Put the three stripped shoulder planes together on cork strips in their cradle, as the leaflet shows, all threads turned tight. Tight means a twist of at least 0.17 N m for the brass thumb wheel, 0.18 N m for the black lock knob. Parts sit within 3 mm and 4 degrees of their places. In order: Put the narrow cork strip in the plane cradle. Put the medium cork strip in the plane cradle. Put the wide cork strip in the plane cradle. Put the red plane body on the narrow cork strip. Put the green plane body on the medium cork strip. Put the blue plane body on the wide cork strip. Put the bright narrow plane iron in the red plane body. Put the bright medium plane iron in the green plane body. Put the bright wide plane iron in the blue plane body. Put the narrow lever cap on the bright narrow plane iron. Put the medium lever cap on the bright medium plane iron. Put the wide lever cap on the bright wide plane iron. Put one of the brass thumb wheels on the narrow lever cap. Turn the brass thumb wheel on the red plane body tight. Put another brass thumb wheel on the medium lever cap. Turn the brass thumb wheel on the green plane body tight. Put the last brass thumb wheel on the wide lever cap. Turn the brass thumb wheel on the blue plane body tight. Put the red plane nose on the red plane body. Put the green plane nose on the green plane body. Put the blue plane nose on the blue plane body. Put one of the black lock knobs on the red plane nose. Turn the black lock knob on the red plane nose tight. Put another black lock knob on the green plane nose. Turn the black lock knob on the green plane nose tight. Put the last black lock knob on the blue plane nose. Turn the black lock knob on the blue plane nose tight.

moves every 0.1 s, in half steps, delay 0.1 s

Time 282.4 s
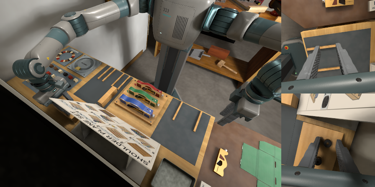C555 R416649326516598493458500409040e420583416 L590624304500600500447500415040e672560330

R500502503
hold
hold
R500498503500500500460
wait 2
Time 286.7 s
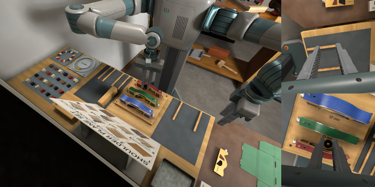C555 R513637356495598483403500526020e436569397 L591624304500600500447500415040e672560330

R570500499499376498500
R562502500499386498500
R557504499500398500500
R545506501500418500500
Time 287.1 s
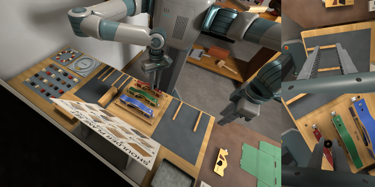C555 R525638356508598485411500455020e439571394 L591624304500600500447500415040e672560330

R535506502500436500500
R524506503499458498500
R515506503499472498500
Re503502497
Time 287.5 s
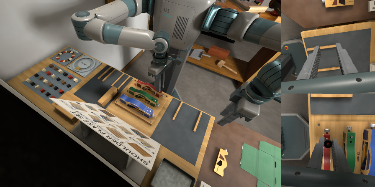C555 R532639356513599490437500422020e443573391 L591624304500600500447500415040e672560330

hold
hold
hold
hold
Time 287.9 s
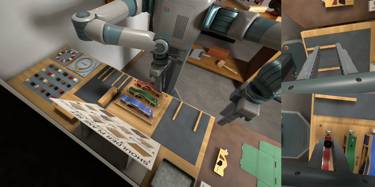C555 R533640356515598490442500418020e443573391 L591624304500600500447500415040e672560330

R500506503500484500500
R500514503498470501500
R498516504500472500500
R498514504
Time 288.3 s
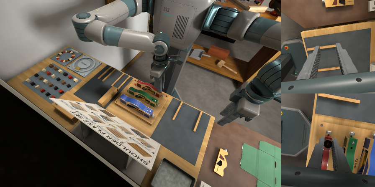C555 R533641356515598492451500413020e443574391 L591624304500600500447500415040e672560330

R500508503
R501504502
R501502502
hold
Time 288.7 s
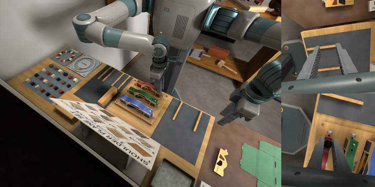C555 R533643356516598492454500411020e443575391 L591624304500600500447500415040e672560330

R500504503
hold
hold
hold
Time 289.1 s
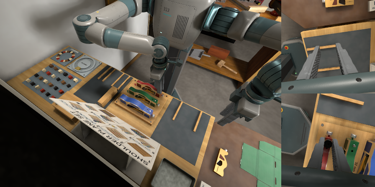C555 R533644356516598492454500411019e443576391 L591624304500600500447500415040e672560330

R498500504500500500510
R498500504500500500509
hold
R500498503
R500498503500500503500
